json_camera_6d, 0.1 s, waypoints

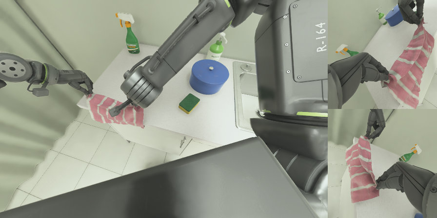R -112 -24 432, -2 50 87, -53 -74 41, 0, tips 12 33 106, 21 41 105, 7 42 106, -8 36 47, -18 35 43. L -308 -74 458, 2 50 87, -65 66 -37, 0, tips 12 -33 106, 20 -42 106, 6 -43 107, -9 -36 47, -18 -35 43. Camera 1389, 0 -52 -86
{"right": {"position": [-0.112, -0.024, 0.432], "rotation": [-0.847, 0.451, -0.280, -0.531, -0.740, 0.413], "gripper": 0.000, "thumb": [0.012, 0.033, 0.106], "index": [0.021, 0.041, 0.105], "middle": [0.007, 0.042, 0.106], "ring": [-0.008, 0.036, 0.047], "little": [-0.018, 0.035, 0.043]}, "left": {"position": [-0.308, -0.074, 0.458], "rotation": [0.756, 0.559, -0.340, -0.654, 0.662, -0.366], "gripper": 0.000, "thumb": [0.012, -0.033, 0.106], "index": [0.020, -0.042, 0.106], "middle": [0.006, -0.043, 0.107], "ring": [-0.009, -0.036, 0.047], "little": [-0.018, -0.035, 0.043]}}

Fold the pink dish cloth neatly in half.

{"right": {"position": [-0.083, -0.058, 0.511], "rotation": [-0.901, 0.369, -0.228, -0.433, -0.789, 0.437], "gripper": 0.000, "thumb": [0.015, 0.056, 0.098], "index": [0.017, 0.031, 0.101], "middle": [0.004, 0.033, 0.101], "ring": [-0.009, 0.036, 0.047], "little": [-0.018, 0.034, 0.043]}, "left": {"position": [-0.278, -0.108, 0.537], "rotation": [0.789, 0.531, -0.309, -0.614, 0.693, -0.378], "gripper": 0.000, "thumb": [0.014, -0.054, 0.098], "index": [0.018, -0.033, 0.102], "middle": [0.004, -0.033, 0.101], "ring": [-0.008, -0.035, 0.048], "little": [-0.018, -0.035, 0.043]}}
